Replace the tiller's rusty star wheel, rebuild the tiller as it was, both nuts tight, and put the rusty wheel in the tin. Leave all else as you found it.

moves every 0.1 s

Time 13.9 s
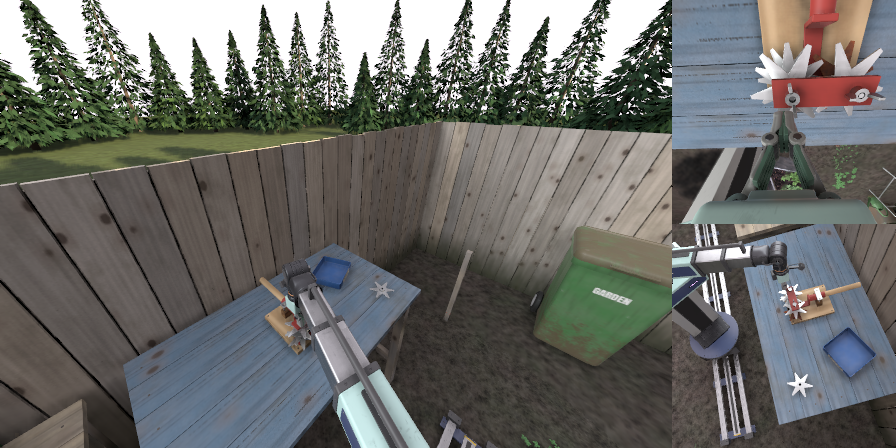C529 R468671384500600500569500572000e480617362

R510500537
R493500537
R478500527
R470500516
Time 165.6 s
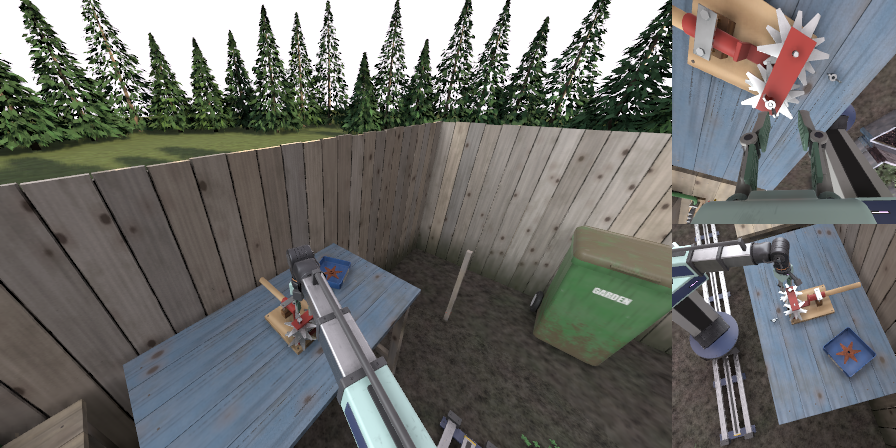C529 R472662388500600500598500481036e483609366

R552536491500450500500
R553540491500449500500
R552542491500449500500
R548545492500453499500
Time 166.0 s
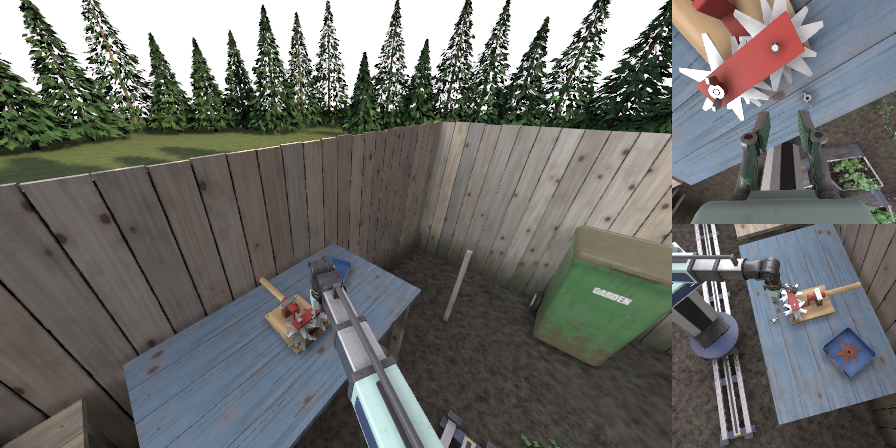C529 R488673386499600500594501534036e497619362

R542549492500458499500
R531554494500469499500
R520555496500480500500
R511541498500489500500
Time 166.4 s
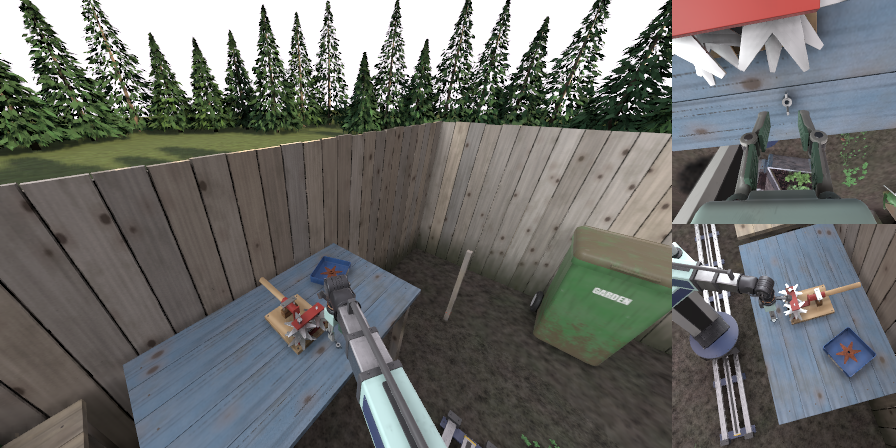C529 R499689384500600499575500566036e507632360

R505524499
hold
hold
hold
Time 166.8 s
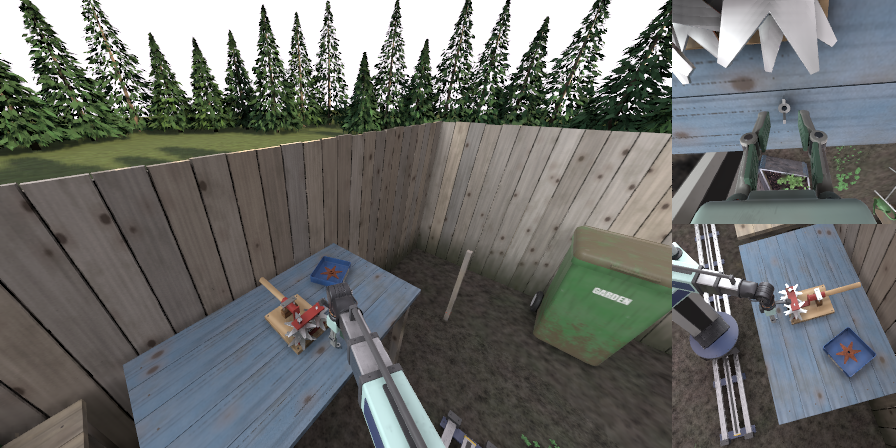C529 R500695383500600499572500570036e508637360

hold
R499508500500501500500
R499516501
R499524501
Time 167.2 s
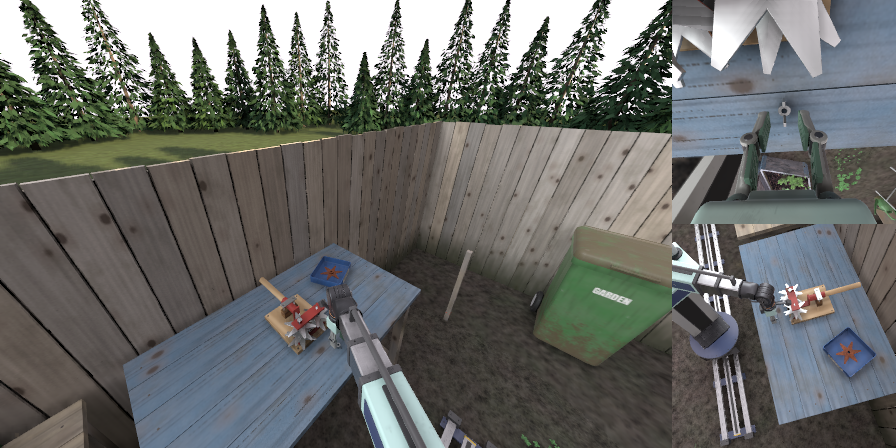C529 R500698383500600500572500569036e508639360

R499525501
R500520500
R500513500
R500507500
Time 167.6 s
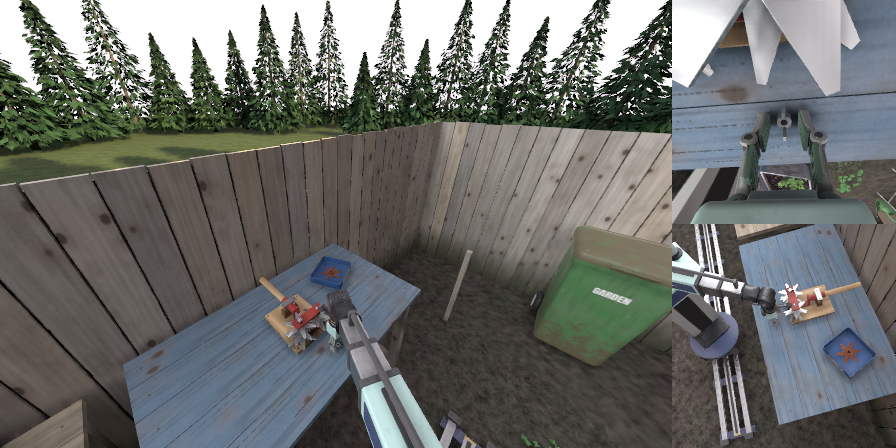C529 R500704383500600499572500569036e507644360

hold
hold
R500500500500500500464
hold
hold
